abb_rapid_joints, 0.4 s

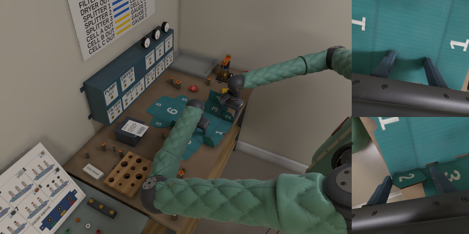R joints 39 64 -64 116 63 -76 -40, 611 -354 46, 5 7 -100, 100 -1 5, 79. L joints 58 14 -85 90 64 -69 -17, 689 -198 17, 0 -31 -95, -100 1 0, 60. Torso joints 780. Camera 232 676 1034, 41 -60 -69, -81 -58 1
T_ROB_R: MoveAbsJ [39.5,64.3,-64.0,116.3,63.0,-75.7,-40.3], vmax, fine, tool0;
T_ROB_R: g_MoveTo 78.7;
T_ROB_L: MoveAbsJ [58.1,14.4,-85.3,89.8,63.8,-68.9,-16.8], vmax, fine, tool0;
T_ROB_L: g_MoveTo 60.0;
Set_torso [780.2];

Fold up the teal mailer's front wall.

T_ROB_R: MoveAbsJ [41.6,63.4,-62.9,115.1,64.7,-77.8,-41.2], vmax, fine, tool0;
T_ROB_R: g_MoveTo 78.1;
T_ROB_L: MoveAbsJ [57.5,14.3,-85.6,89.3,63.5,-68.2,-17.2], vmax, fine, tool0;
T_ROB_L: g_MoveTo 60.2;
